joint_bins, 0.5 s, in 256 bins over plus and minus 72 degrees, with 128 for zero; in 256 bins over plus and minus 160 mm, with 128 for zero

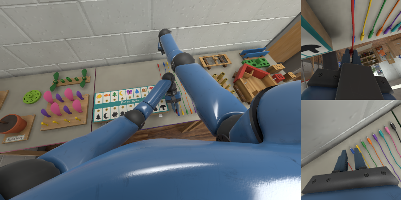R joints 2 64 20 -13 -63 -154, 813 -284 127, 35 -21 -91, -42 -91 4, 23. L joints -46 39 52 37 -107 32, 340 -243 63, -61 -18 -77, -21 -90 38, 11. Torso joints 603. Base. Camera 93 -14 769, 45 -9 -89, -20 -98 0

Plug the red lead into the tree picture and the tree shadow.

130 108 140 122 169 132 62 134 98 196 113 122 103 0 128 128 128 128
